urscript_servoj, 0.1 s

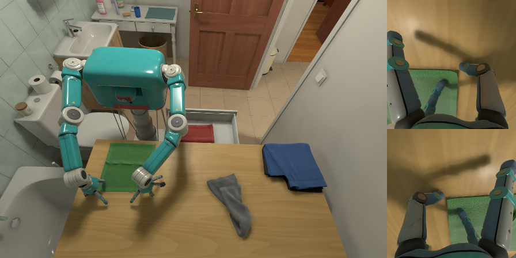R joints 89 6 -114 18 133 -75 -112, 599 -94 856, -6 6 -100, -70 71 9, 42, tips 0 -28 123, 96 0 109, 0 28 123, -96 0 109. L joints 79 27 -78 48 -87 79 81, 586 165 857, -5 -6 -100, 69 72 -8, 43, tips 0 28 123, 96 0 108, 0 -28 123, -96 0 108. Torso joints 449. Base. Camera 884 380 1881, -57 2 -82, -3 100 4
servoj([1.5499, 0.1099, -1.9906, 0.3089, 2.3141, -1.3095, -1.9542]) # right
rq_move(170) # right
set_thumb([0.000, -0.028, 0.123]) # right
set_index([0.096, 0.000, 0.109]) # right
set_middle([0.000, 0.028, 0.123]) # right
set_ring([-0.096, 0.000, 0.109]) # right
servoj([1.3727, 0.4767, -1.3642, 0.8431, -1.5183, 1.3764, 1.4134]) # left
rq_move(169) # left
set_thumb([0.000, 0.028, 0.123]) # left
set_index([0.096, 0.000, 0.108]) # left
set_middle([0.000, -0.028, 0.123]) # left
set_ring([-0.096, 0.000, 0.108]) # left
set_torso([0.449])
set_base([0.000, 0.000, 0.0000])

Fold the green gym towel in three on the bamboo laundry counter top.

servoj([1.5407, 0.0948, -1.9891, 0.2762, 2.3130, -1.3189, -1.9660]) # right
rq_move(169) # right
set_thumb([0.000, -0.028, 0.124]) # right
set_index([0.096, 0.000, 0.108]) # right
servoj([1.3711, 0.4722, -1.3649, 0.8383, -1.5193, 1.3739, 1.4123]) # left
rq_move(170) # left
set_index([0.096, 0.000, 0.109]) # left
set_ring([-0.095, 0.000, 0.109]) # left
